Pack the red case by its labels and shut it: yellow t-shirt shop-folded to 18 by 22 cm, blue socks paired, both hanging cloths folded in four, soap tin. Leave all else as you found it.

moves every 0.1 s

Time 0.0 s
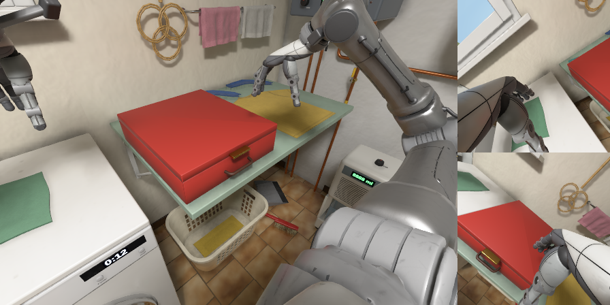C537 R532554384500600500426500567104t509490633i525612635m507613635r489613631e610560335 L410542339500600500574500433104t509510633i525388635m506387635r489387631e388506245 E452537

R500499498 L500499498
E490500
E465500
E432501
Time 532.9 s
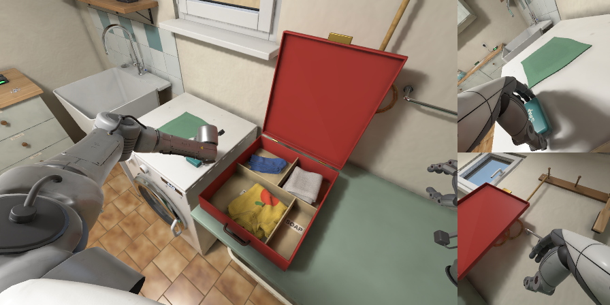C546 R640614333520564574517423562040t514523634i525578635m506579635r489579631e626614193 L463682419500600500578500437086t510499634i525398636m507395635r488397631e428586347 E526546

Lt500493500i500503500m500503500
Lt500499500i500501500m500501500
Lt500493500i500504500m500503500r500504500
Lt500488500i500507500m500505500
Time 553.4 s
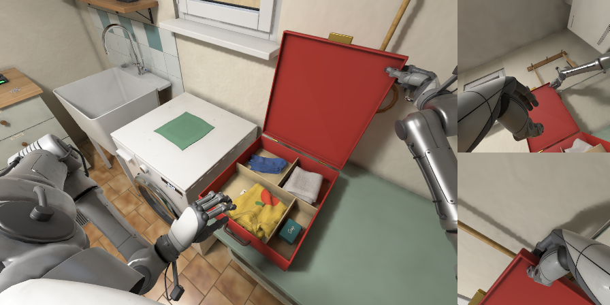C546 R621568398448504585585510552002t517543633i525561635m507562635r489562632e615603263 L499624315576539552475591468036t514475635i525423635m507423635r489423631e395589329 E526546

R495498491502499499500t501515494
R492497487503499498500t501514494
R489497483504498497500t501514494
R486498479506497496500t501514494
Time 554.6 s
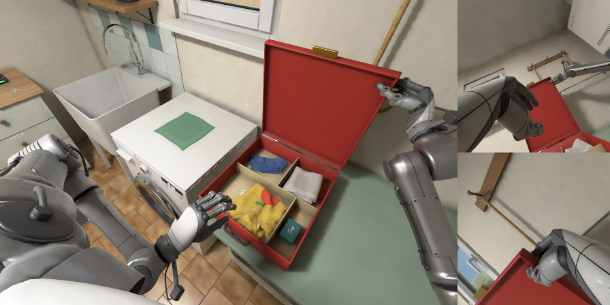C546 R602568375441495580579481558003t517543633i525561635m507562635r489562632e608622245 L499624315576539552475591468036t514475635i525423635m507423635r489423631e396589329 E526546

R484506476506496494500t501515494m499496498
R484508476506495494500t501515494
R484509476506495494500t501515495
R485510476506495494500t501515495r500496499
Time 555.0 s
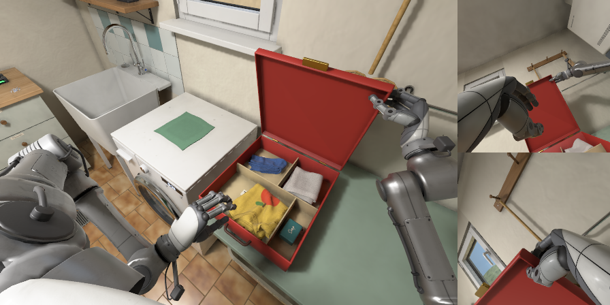C546 R594570365437494578575469558003t517542633i525561635m506562634r489562631e605628237 L499624315576539552475591468036t514475635i525423635m507423635r489423631e396589329 E526546

R485511476506495494500t501515495
R485512477506496494500t501516495
R485513478506496494500t501516494
R485514478506495494500t501516494
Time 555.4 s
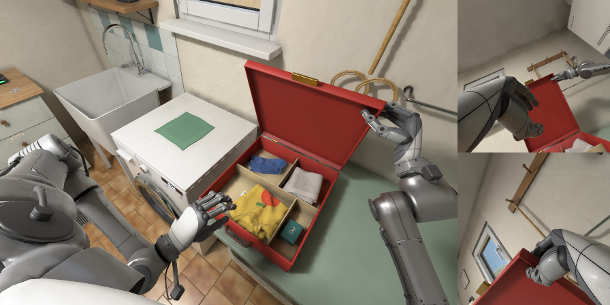C546 R587575356434492575570457557004t517542633i525561635m506562634r489562632e600633228 L499624316576539552475591468036t514475635i525423635m507423635r489423631e396589330 E526546

R485515478505495494500t501516494
R486515479505495493500t501516494
R486516480505495493500t501516494
R486517480505495493500t501516494
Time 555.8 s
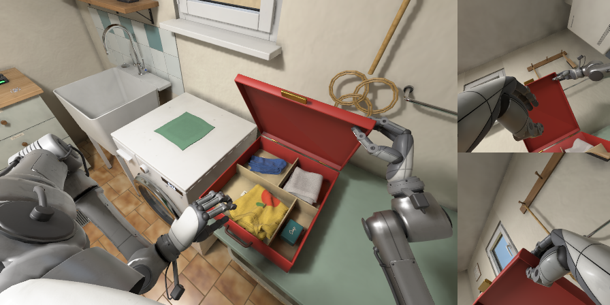C546 R580580347431493572563446555005t517541633i525562635m506562634r489562632e598636219 L500624316576539552475591468036t514475635i525423635m507423635r489423631e396589330 E526546

R486518480505496493500t501516494
R486519481505495493500t501516494
R487520481505495493500t501517494
R488521482505496493500t501517495e499501485
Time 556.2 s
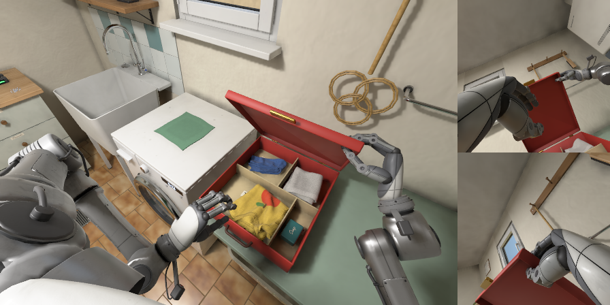C546 R574588339428493569556435552006t517540633i525562635m506562634r489562632e594639211 L500624316576539552475591468036t514475635i525423635m507423635r489423631e396589330 E526546

R488521482505496493500t501517494e498501486
R487521483504495492500t501517494m500496498e502500487
R487522484504495492500t501518494e504499488
R487523484504496492500t501518494
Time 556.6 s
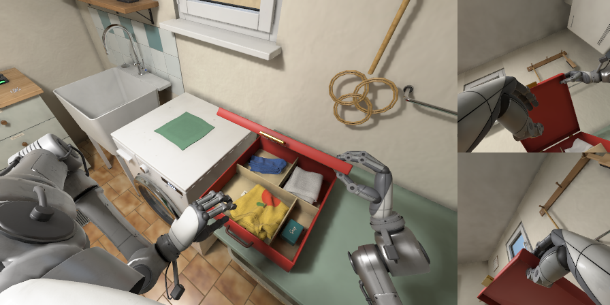C546 R568596331425496566547426548007t517540633i525562635m506563634r489563632e590640205 L499624316576539552475591468036t514475635i525423635m507423635r489423631e396589330 E526546

R488523484505496492500t501518494m500496499
R488523485505496492500t502518494
R488523486504496492500t502518494
R489524486504496492500t502518494
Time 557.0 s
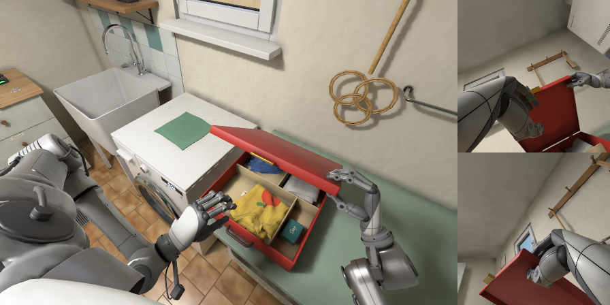C546 R563606325424498565538418542008t517539634i525563635m506563635r489563632e587641199 L499624316576539552475591468036t514475635i525423635m507423635r489423631e396589330 E526546

R489524487504496492500t502519493
R489525487503496491500t502519493
R490526488503496491500t502519493
R490526489504496491500t502519493
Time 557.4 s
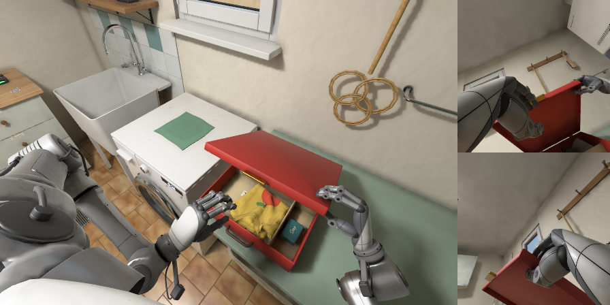C546 R558617319422501563528411537009t517538634i525563635m506564635r489563632e586641196 L499624316576539552475591468036t514475635i525423635m507423635r489423631e396589330 E526546

R491526490504497491500t502520494r500496498
R492524491503497492500t502520494
R494521492502497492500t502520494
R495518494501497493500t503521493r500497499
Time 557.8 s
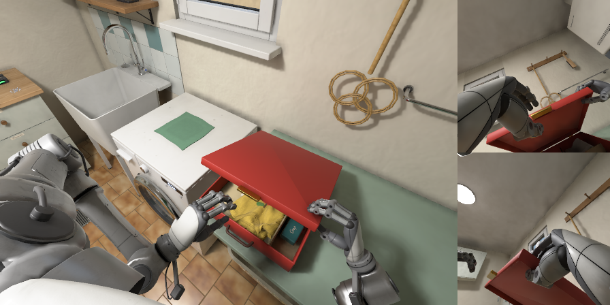C546 R555627315421504562519407531011t516537634i525563635m506564635r488563632e585641195 L499624316576539552475591468036t514475635i525423635m507423635r489423631e396589330 E526546

R496515495501498494500
R497511497500498495500
R497508498500498496500
hold
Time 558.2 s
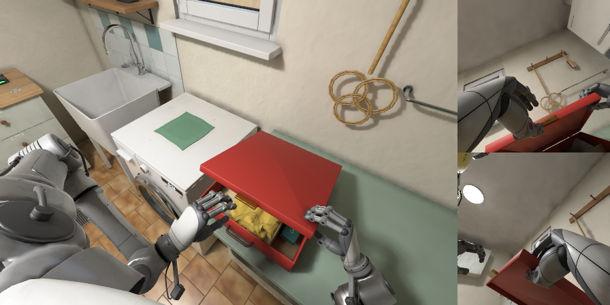C546 R554632314421506561515405528011t516537634i525563635m506564635r488564632e585642195 L499624316576539552475591468036t514475635i525423635m507423635r489423631e396589330 E526546

hold
hold
L506502501501498501500t500498500i500502500m500502500r500501500
L513504504501496501500t501495499m500501500r500502500
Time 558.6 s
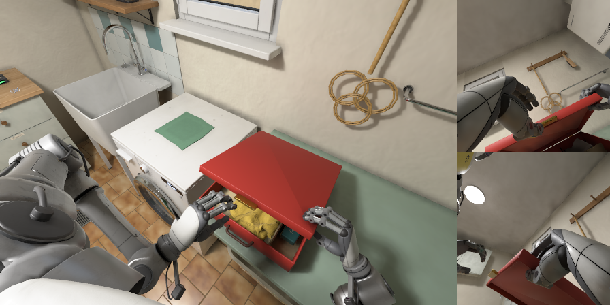C546 R554632314421505561514405527011t516537634i525563635m506564635r488564632e585642195 L500625316575539553474591469035t514475635i525423635m507423635r489423631e397591330 E526546

L515505507501496501500t501491498i500504499m500502499
L514505508501496501500t500499500i500501500m500501500
L513505509501496501500t500499500i500501500r500501500
L511505510501497501500t500496499i500502500m500501500
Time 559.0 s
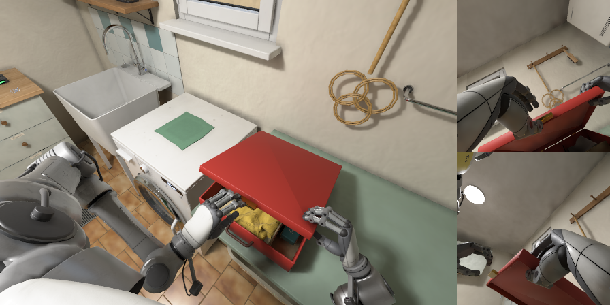C546 R554632314421505561514405527011t516537634i525563635m506564635r488564632e585642196 L507627320571540558475591468029t515470634i525426635m507425635r489425631e402596330 E526546

L509504510t500501500i500499500m500499500e510501506
L508503510t499503500i500500501m500501500
L507503508t499505501i500499500
L505502506
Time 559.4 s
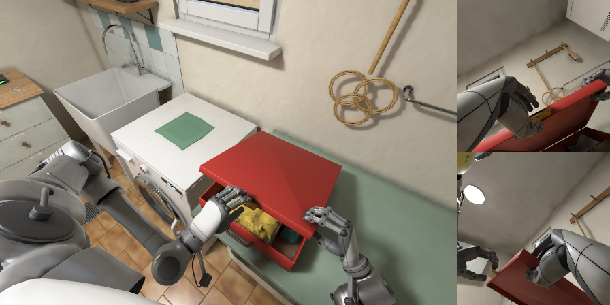C546 R554632314421505561514405527011t516537634i525563635m506564635r488564632e585642195 L510629325570539559475592469029t515471634i525426636m507426635r489426631e405597332 E526546

hold
L500500500
Lt500498500i500501500m500501500r500501500
Lt500499500i500499500m500499500r500503500
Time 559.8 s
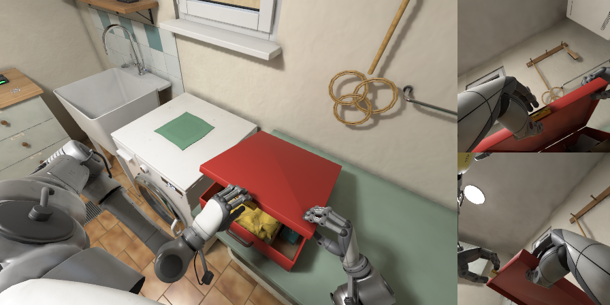C546 R554632314421506561514405527011t516537634i525563635m506564635r488564632e585642195 L511630326570540559475592468029t515472634i525427635m507427635r489426631e405597332 E526546

Rt505522493i498489496r501498499 Lt500494499i500502500m500501500
Lt500499500i500500501r499500500
Li500499500m499500500r500501500
Lt500494499i500503500m500502500
L500499499t500500501i500502500m500501500r500501500
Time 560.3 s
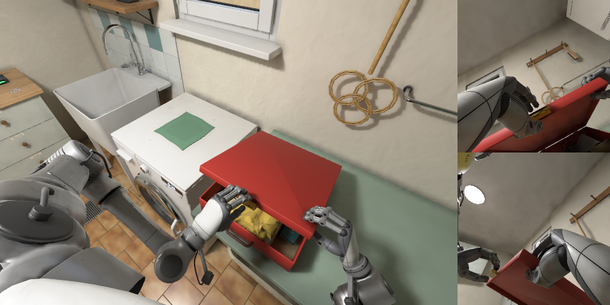C546 R554632314421506561514405528011t516537634i525563635m506564635r489564631e585642196 L511630326570540559475592468026t515469634i525427635m506427635r489428631e405597332 E526546

Lt500497500i500505500m500505500r500503500
Rt506522492r500498500 Li500504500r500503500
Rt506522492 Lt500495499i500503499m500501500
Rt506522492 Lt500499500i500501500m500501500r500500501
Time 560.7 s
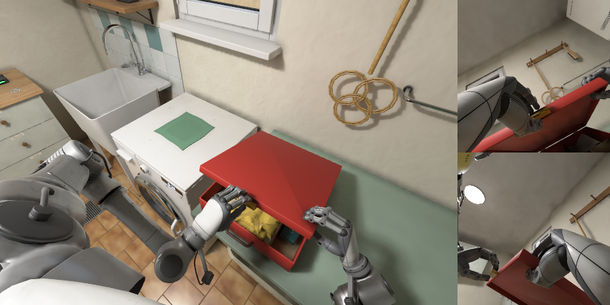C546 R554632314421506561514405528010t516538634i525564635m506564635r489565632e585642196 L511630326570540559475592468018t516466634i525432635m506431635r489431631e405597332 E526546

Rt506521493i498488496 Lt500499500i500501500r500501500
Rt506521493r500497499 Lt500494498i500504499m500503499r500504500
Rt506521493 Lt500499500i500502500m500502500r500503500
Rt506521493 Lr500503500
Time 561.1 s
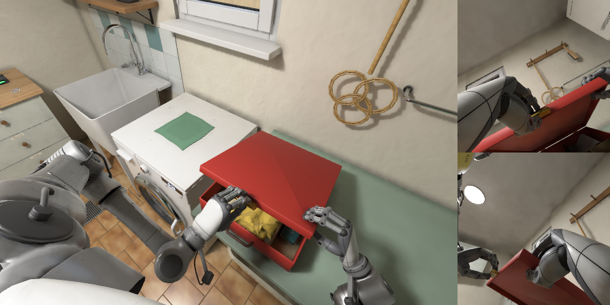C546 R554632314421505561515405527010t517538633i524564635m506564635r489565632e585642196 L511630326570540559475592468014t516463634i525434635m506433635r489434631e405597332 E526546

Rt506521493 Lt500498500i500501500
Rt506521493 Lt501490497i499505498m500503499
Rt506521493m500494498 Lt500501500i500501500m500501500
Rt506521493 Lt499502501i500498501m501500500r500502500
Rt506521493 Lt500497499i500501500m500501500r500503500
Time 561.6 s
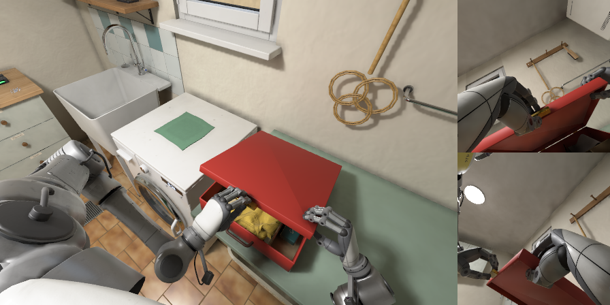C546 R554632314421506561514405528010t517538633i524564635m507564635r489565632e585642196 L511630326570540559475592468012t516463634i525435635m507434635r489436631e406597332 E526546

Rt506521493 Lt501488496i499506498m500503499r499500500
Rt506521493 Lt501485495i499508497m500504498r500499500
Rt506521493 Lt501487496m500503499r500502500
Rt507521493 Lt501488496
Rt507521493 Lt500488496i499505498
Rt507521493 Lt501488496i499506498m500502499r500503499
Rt507521493 Lt501488496
Rt507521493 Lt501488495
Rt507521493 Lt501487495
Rt507521493 Lt501487496
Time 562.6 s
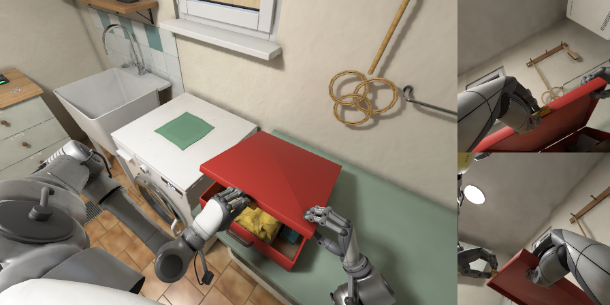C546 R554632314421506561514405528010t517538633i525564635m507565635r489565632e585642196 L511630326570540559475592469004t517458633i524439634m507438634r489438631e406597332 E526546

Rt507521493 Lt500487496
Rt507521493 Lt500490497i500504499r500502499
Rt507521493r499497499 Lt500497499i500501500m500501500r500501500
Rt507521493 Lt500500499i500499500m500499500r500499500
Rt507521493 Lt500501500
Rt508521493r500497499 Li500499500m500498500r500499500
Rt508521493 Lt500500499i500499500r500498500
Rt508521493 Lt500500499
Rt508521493
Rt508521493
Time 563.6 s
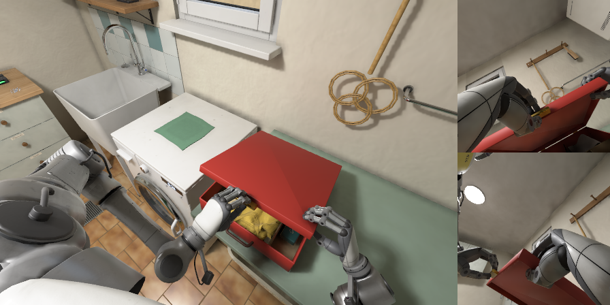C546 R554632314421506561514405527010t517538633i524564635m507565635r488565632e585642196 L511630326570540559475592468009t517462633i524437634m507435634r489436632e405597332 E526546

Rt508521493 L500500499502500499500
Rt508521493 L500501500504500498500
Rt508521493 L500501500504500497500
Rt508521493 L501500500504500496500
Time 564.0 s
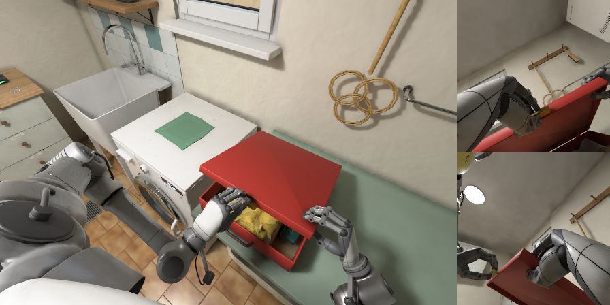C546 R554632314421506561514405527010t517538633i524564635m507565635r488565632e585642196 L511630326572534561478594473009t517461633i524437634m507435634r489436632e406598332 E526546

Rt508521493 L501501500504500496500
Rt508521493 L501501500504500497500
Rt508521493
Rt508521493 L500499500501500499500
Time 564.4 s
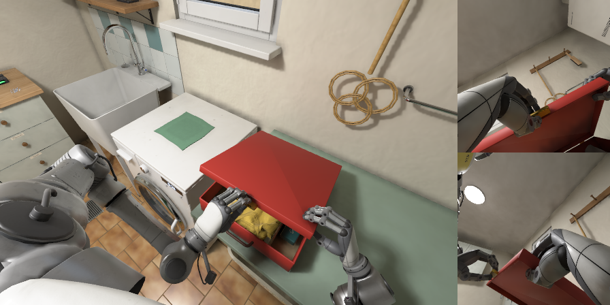C546 R554632314421506561514405527010t517538633i524564635m507565635r488565632e585642196 L512630326573529562482596477009t517461633i524437634m507435634r489436632e408600332 E526546

Rt508521493
Rt508521493 Lt499505501i501499501m500501501
Rt508521493 L500500499t499501501i500498501m500499501r500503500
Rt508521493 Lt500494499i500502500m500501500r500500499
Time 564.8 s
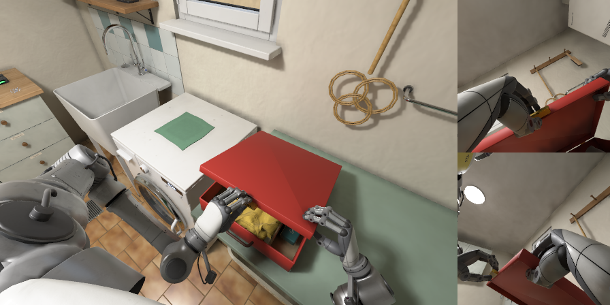C546 R554632314421506561514405527010t517538633i524564635m507565635r488565632e585642196 L512630326573528562482596477012t516464633i524435635m507435635r489437632e408600332 E526546

Rt508521493 Lt501485496i499507498m500503499r500499500
Rt509521493 Lt501487496r500501499
Rt509521493i498487495m500493497 Lt501488496i499506498m500504499
Rt509521493 Lt500489496i499506498
Rt509521493 Lt500489496
Rt509521493r500498499 Lt500488496
Rt509521493 Lt500488496i500506498
Rt509521493 Lt500488496
R500500499t509521493 Lt500488496i499507498m499503499
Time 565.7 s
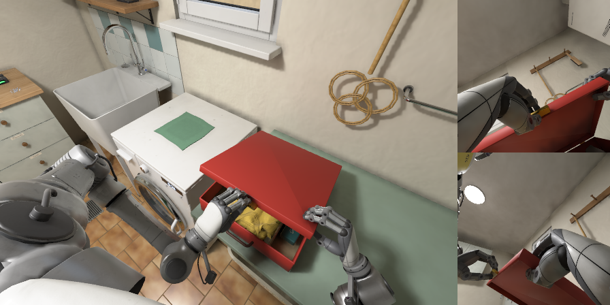C546 R554632314421506561514405528010t517538633i524564635m507565634r488565631e585642196 L512630326573528562482596477004t517458633i524439635m506438634r489438631e408600331 E526546

Rt509521493 Lt500488496
Rt505511497i499493498m500496499r500499500 Lt500488496
Rt500499500i500499500m500499500r500499500 Lt501487496
Ri500501500m500501500r500501500 Lt501487496m500503499
Lt501487495
Rt500501500i500501500m500501500r500501500 Lt500487495
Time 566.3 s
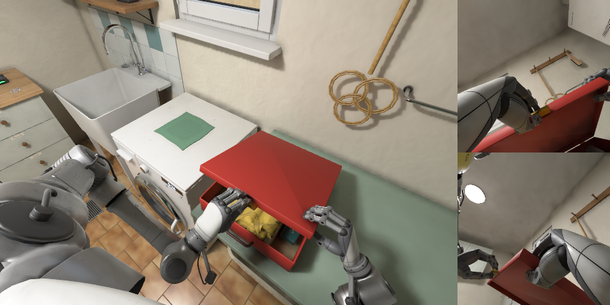C546 R554632314421507560513405528015t516536634i524566635m507567635r488566632e586641195 L512630326573528562482596477004t517459633i524439635m506438635r489438631e408600331 E526546

Rt500500499m500501500r500501500 Lt500487495
Rt500499500i500501500m500501500r500502500 Lt500487495
Ri500501499 Lt500487495
Rm500501499 Lt500487495
